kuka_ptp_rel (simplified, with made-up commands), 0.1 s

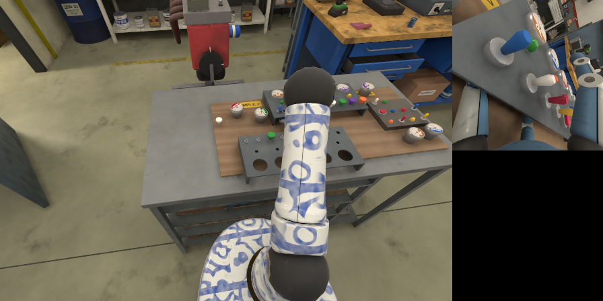R joints 12 50 -21 109 154 51 -93, 667 -246 901, 91 -16 -40, 5 -89 45, 82, tips 0 -32 147, 71 41 146, -28 16 147. Torso joints 526. Base. Camera 14 140 1542, 60 -9 -80, -14 -99 0

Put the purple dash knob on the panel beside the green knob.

PTP_REL {A1 1.53, A2 1.22, A3 0.32, A4 -2.35, A5 -3.81, A6 1.52, A7 1.46}
